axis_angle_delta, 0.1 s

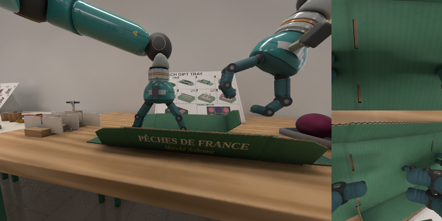R 448 -86 102, 0 53 -85, -1 85 53, 44, tips 0 -31 129, 12 30 131, -12 30 130. L 487 108 16, 1 0 -100, 1 -100 0, 126, tips 0 75 145, 12 -74 147, -12 -74 146. Base. Camera 178 20 118, 97 21 -12, 21 -98 0

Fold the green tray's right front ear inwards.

right position: -4.7 -1.6 -0.3; rotation: -0.27 0.96 0.04 0.6; gripper: 4.4; thumb: 0.0 0.0 0.1; index: 0.0 0.0 0.0; middle: 0.0 0.0 0.0
left position: -0.1 0.3 -1.7; rotation: 0.43 0.90 0.06 0.8; gripper: 11.7; thumb: 0.0 -0.5 0.2; index: 0.0 0.4 0.1; middle: 0.0 0.8 0.3
base: 0.0 0.0 0.0
